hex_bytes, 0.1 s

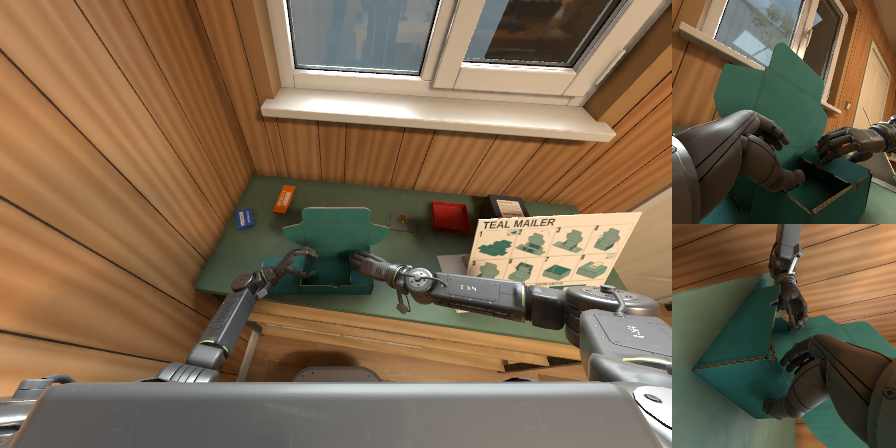R 87 659 319, -13 79 60, -95 -27 15, 47, tips 13 9 104, 17 70 106, 3 69 105, -11 70 102, -23 72 92. L -70 642 316, 96 27 -2, -16 50 -85, 38, tips 15 -14 104, 18 -65 106, 3 -65 105, -10 -66 102, -22 -68 92. Base. Head 0 54. Camera 720, 0 81 59, 100 0 0

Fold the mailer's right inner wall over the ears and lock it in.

7F98078198307F678D6D18008008008008008008008008008008008008008008008008008008008008006F5800800800800800800800800800800800800800800800800800800800800
